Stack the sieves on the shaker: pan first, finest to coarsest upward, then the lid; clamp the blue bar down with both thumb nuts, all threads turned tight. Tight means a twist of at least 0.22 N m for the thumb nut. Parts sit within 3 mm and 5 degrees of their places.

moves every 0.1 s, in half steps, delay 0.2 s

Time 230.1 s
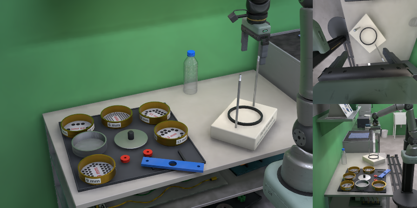C531 R574683623500600500465500594110e592598538

hold
R491500498
R477500496
R451500492499502504500
R423502489497504510500
R404502486494504513500
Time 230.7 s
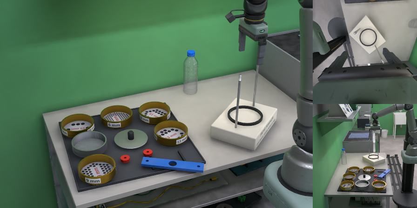C531 R571682622500600500465500594110e592598538

R397504485495506515500
R395508484495506515500
R395510487494506516500
R394510488494506516500
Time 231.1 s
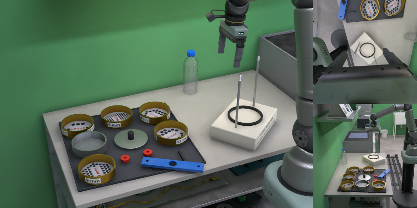C531 R550683619490599497469500595110e588599540

R397510485496506517500
R404510486497506516500
R417510489498504511500
R437508493499502507500
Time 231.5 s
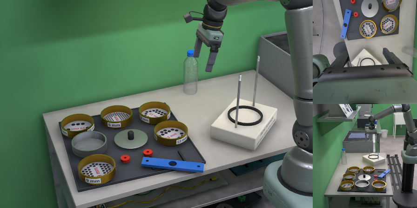C531 R527686616478597494473500596110e582601544

R461504496
R481502497
R493500499499500502500
hold
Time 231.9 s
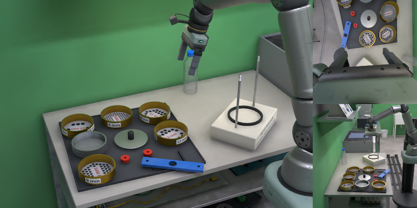C531 R515687615474596493475500597110e578602547

R502500501
hold
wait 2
R487506497500502500460
R470514492500502500460
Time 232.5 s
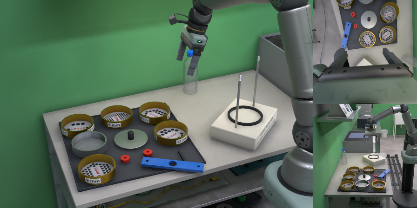C531 R515687615473596493475500597110e577603547

R445526484500508500460
R426536479501514498460
R413544475501520498464
R409544474500526500500
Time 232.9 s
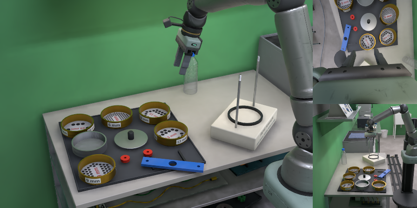C531 R508690613473596493478501597055e574604548

R409544474500528500500
R409544477500528500500
R409544477500526500500
R410542476502526501500
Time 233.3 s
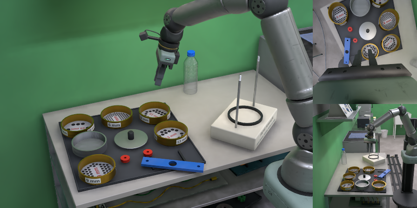C531 R488700607473596498496500600019e563608549

R410544476502528501500
R410544476500528500500
R410544476500526500500
R413544475500526500500
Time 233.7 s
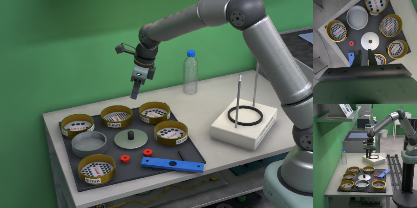C531 R469709602474596504516500599019e549616549

R413546475500528500500
R412548477500528500500
R412548477502528501500
R415548477502526501500
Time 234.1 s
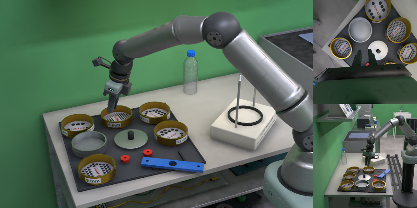C531 R449719597476597509536500593019e533628545

R416552475500526500500
R419556478500526500500
R436560482500520500500
R457560489502512501500
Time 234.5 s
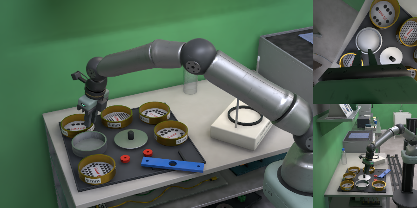C531 R430730592479597514555500584019e518646542

R477548496500506503500
R491530498
R500512500
hold
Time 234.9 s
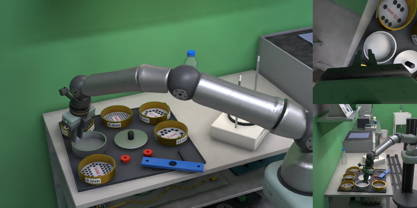C531 R419743589480597516563500577019e511663542

R500500500
hold
hold
hold
hold
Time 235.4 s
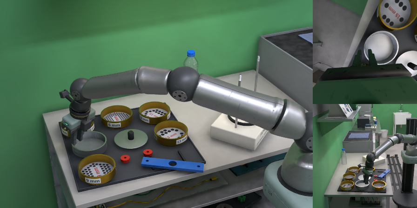C531 R419745589480597516563500577019e510664542

R497516500
R497532500
R496542502
R497538500
R497534500
